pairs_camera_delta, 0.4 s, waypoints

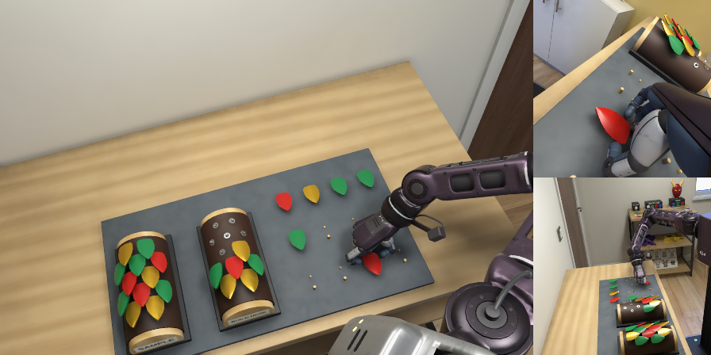R 206 164 1015, 10 67 73, -96 25 -10, 24, tips 13 14 90, 13 64 91, 5 36 62, -8 34 56, -18 33 50. Base. Camera 961, -8 -55 -83

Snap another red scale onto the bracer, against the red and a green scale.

position x=+0 y=+0 z=+0 grip=-6 thumb thumb_x=+0 thumb_y=+1 thumb_z=+0 index index_x=+1 index_y=-8 index_z=+0 middle middle_x=+0 middle_y=+0 middle_z=-1 ring ring_x=+0 ring_y=+0 ring_z=+0 little little_x=+0 little_y=+0 little_z=+0 | base forward=+0 left=+0 turn_left=+0.0
